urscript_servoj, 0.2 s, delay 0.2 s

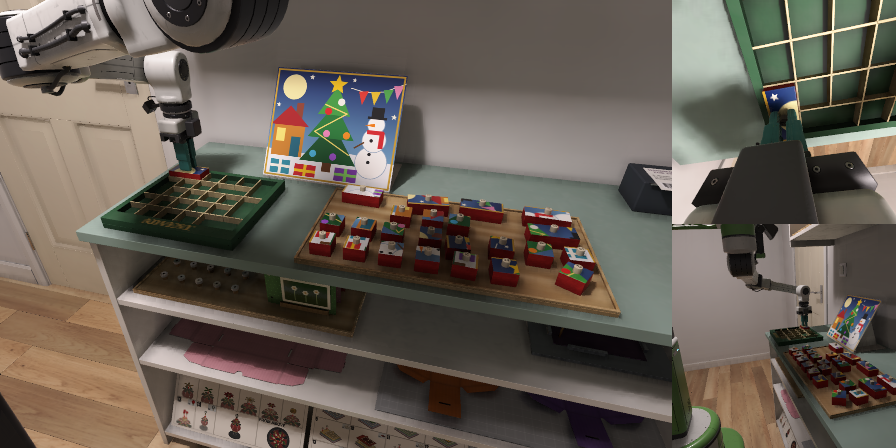R joints -83 77 101 72 -81 -75 98, 730 373 53, 0 0 -100, -100 -1 0, 12. Torso joints 454. Base. Camera -86 -238 467, 82 23 -52, 27 -96 0
servoj([-1.4464, 1.3452, 1.7646, 1.2521, -1.4154, -1.3177, 1.7168])
rq_move(224)
set_torso([0.454])
set_base([0.000, 0.000, 0.0000])

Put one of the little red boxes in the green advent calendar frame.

servoj([-1.4458, 1.3443, 1.7642, 1.2501, -1.4157, -1.3174, 1.7187])
rq_move(183)
